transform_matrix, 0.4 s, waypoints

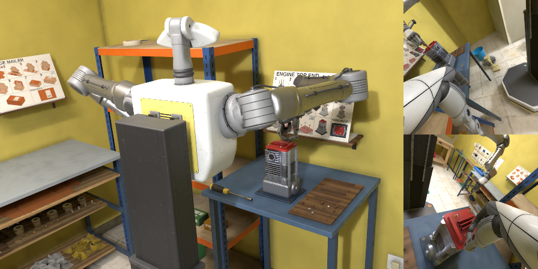R 616 -69 246, -4 1 -100, -51 86 3, 0, tips 18 43 122, 19 61 123, 7 49 69, -11 46 61. L 311 359 116, 0 0 -100, -30 95 0, 74, tips 9 10 133, 16 -112 134, 6 -47 81, -11 -43 72. Base. Camera -827 -788 817, 73 61 -31, 62 -78 -8
right matrix: -0.857 -0.514 -0.040 0.616 -0.515 0.857 0.014 -0.069 0.028 0.032 -0.999 0.246; gripper: 0.000; thumb: 0.018 0.043 0.122; index: 0.019 0.061 0.123; middle: 0.007 0.049 0.069; ring: -0.011 0.046 0.061
left matrix: -0.954 -0.301 0.001 0.311 -0.301 0.954 0.004 0.359 -0.002 0.003 -1.000 0.116; gripper: 0.074; thumb: 0.009 0.010 0.133; index: 0.016 -0.112 0.134; middle: 0.006 -0.047 0.081; ring: -0.011 -0.043 0.072
base: 0.000 0.000 0.000

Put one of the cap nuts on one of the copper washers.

right matrix: -0.999 0.028 -0.024 0.616 0.027 0.999 0.034 -0.070 0.025 0.033 -0.999 0.244; thumb: 0.019 0.053 0.118; index: 0.021 0.052 0.119; middle: 0.007 0.048 0.069; ring: -0.011 0.047 0.061
left matrix: -0.954 -0.301 0.001 0.312 -0.301 0.954 0.003 0.360 -0.002 0.003 -1.000 0.116; gripper: 0.073; index: 0.017 -0.113 0.134
